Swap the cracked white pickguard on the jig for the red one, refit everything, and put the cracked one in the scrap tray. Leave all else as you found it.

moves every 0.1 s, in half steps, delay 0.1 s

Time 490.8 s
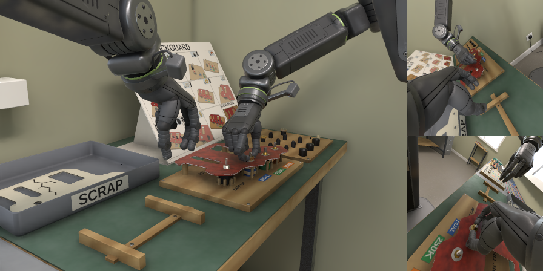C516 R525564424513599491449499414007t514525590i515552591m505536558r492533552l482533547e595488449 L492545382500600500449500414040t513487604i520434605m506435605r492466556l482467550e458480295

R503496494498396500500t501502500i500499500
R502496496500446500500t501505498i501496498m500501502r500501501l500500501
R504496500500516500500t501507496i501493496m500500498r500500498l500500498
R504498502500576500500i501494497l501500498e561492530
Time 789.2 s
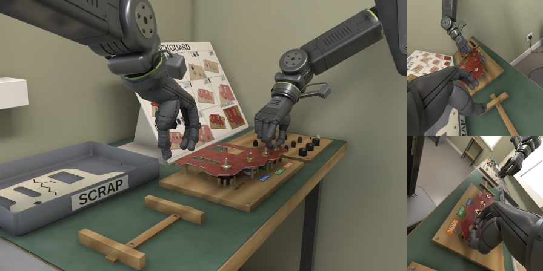C516 R541564443496600496430495429004t514527590i515551591m505537559r492534553l483533548e619482453 L492545382500600500449500414040t513487604i520434605m506435605r492466556l482467550e458479295

R502498498498484502500t500498500i500501500
R500498496500424502500t500497501i500502500
R498498498500382500500t500499500e426546494
R498498496500362502500t500499500i499502500m500500501r500500501
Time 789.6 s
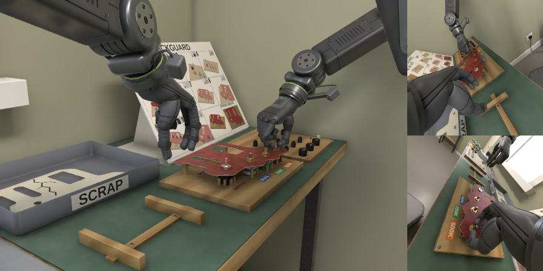C516 R541564443495600496423494437006t514526590i515552591m505537560r492534554l482533549e621482453 L492545382500600500449500414040t513487604i520434605m506435605r492466556l482467550e458479295

R498498496500356500500t500499500l500500501e369524486
R501498494498360500500t500502500i500497500m500500502r500500501e363512480
R500496496498396500500t500501500i500498499m500500501
R502496498498446500500t501505499i501496498m500500499r500500499l500500499
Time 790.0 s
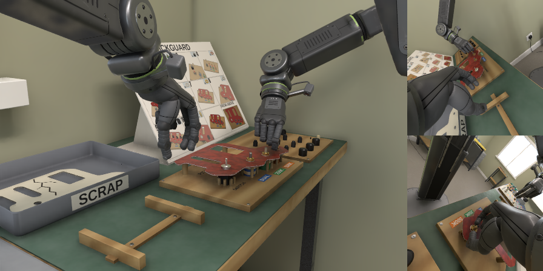C516 R541565443498600494485494401007t514525590i515553592m505536562r492534555l482533550e605487452 L492545382500600500449500414040t513487604i520434605m506435605r492466556l482467550e458479295

R502496500500518498500t501500500i500499500m499500500r500500501l501500500
R504498500500578498500t501503499i501497499m500500499r500500499e567488513
R504498500500618500500i500497499m500500498r500500498l500501499
R506496501500638500500i500497499l500500498e617474516
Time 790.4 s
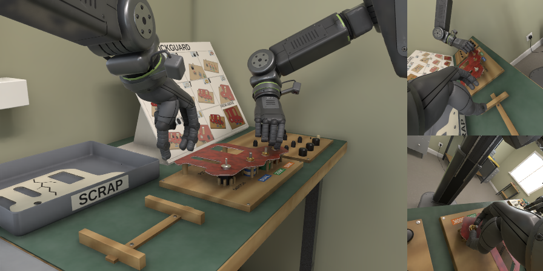C516 R541564443499600493494493400004t515527590i515551591m505536561r492534555l482533550e602487451 L492545382500600500449500414040t513487604i520434605m506435605r492466556l482467550e458479295

R506498501500646500500t501504499i501496499m500500498r500500498l500500498
R506498501498642502500t501503499i501497499l500500499
R504500500498606504500t500501500i500499500m500500501r500500501l500500501
R504500500498556504500t500499500i499500500m500500501
